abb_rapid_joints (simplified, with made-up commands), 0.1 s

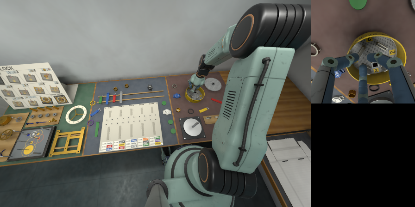R joints 15 35 104 4 33 132, 467 -128 856, 1 0 -100, -86 -51 -1, 20, tips 0 -18 146, 15 9 146, -16 9 146. Torso joints 280. Base. Head -6 63. Camera 36 203 1510, 45 -5 -89, -11 -99 0
MoveAbsJ [14.7,35.4,103.5,3.6,33.2,131.7], v10, fine, tool0;
g_MoveTo 20.0;
Set_thumb [0.0,-18.2,146.3];
Set_index [15.3,8.8,146.3];
Set_middle [-15.7,9.0,146.4];
Set_torso [279.6];
Set_base [0.0,0.0,0.0];
Set_head [-6.0,62.8];

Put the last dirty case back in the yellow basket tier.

MoveAbsJ [15.7,31.8,106.3,4.0,34.1,119.4], v150, fine, tool0;
g_MoveTo 22.1;
Set_thumb [0.0,-19.0,146.3];
Set_index [16.3,9.1,146.3];
Set_middle [-16.9,9.9,146.4];
Set_base [0.0,0.2,0.0];
